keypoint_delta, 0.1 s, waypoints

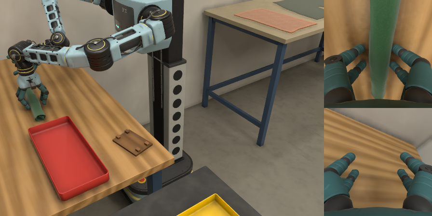R -639 574 1204, -86 39 -34, -49 -42 76, 80, tips 19 -48 131, 19 48 131, -19 48 131, -19 -48 131. L -527 666 1060, 0 100 0, -84 0 -54, 48, tips 19 32 131, 19 -32 131, -19 -32 131, -19 32 131. Base. Camera 685, 0 55 84, 100 0 0

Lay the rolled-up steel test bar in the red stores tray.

R500501500501500496498497504t500499500i500500500m500500500r500500500 L500500500505500504494500497t500494500i500506500m500506500r500494500 B500500500
